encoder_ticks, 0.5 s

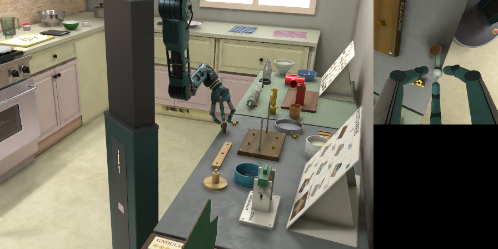R joints -32 6 92 -54 -102 -91, 408 63 905, 8 -21 -97, -37 90 -22, 37, tips 0 -27 153, 23 14 152, -23 13 152. Torso joints 816. Base. Camera -804 -1286 1658, 54 74 -40, 81 -59 2
1687,2112,3095,1439,886,1017,37,0,-27,153,23,14,152,-23,13,152,816,0,0,2048

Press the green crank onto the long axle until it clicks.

1686,2112,3064,1444,904,1044,37,0,-27,152,24,14,152,-23,14,152,816,0,0,2048
